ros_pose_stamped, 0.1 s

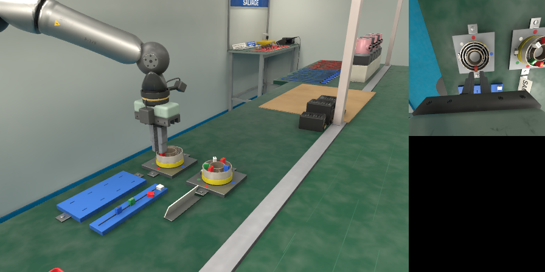R 492 -374 70, 0 0 -100, 0 -100 0, 12. Base. Camera -23 -879 386, 76 53 -37, 57 -82 -1
pose: {position: {x: 0.4923, y: -0.3741, z: 0.0700}, orientation: {x: -1.000, y: 0.000, z: 0.000, w: 0.001}}
gripper: {position: 0.0122}
base: {forward: 0.0000, left: 0.0000, turn_left: 0.000}

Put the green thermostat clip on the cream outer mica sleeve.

pose: {position: {x: 0.4646, y: -0.3849, z: 0.0770}, orientation: {x: -1.000, y: 0.001, z: 0.001, w: 0.002}}
base: {forward: -0.0001, left: 0.0000, turn_left: 0.000}
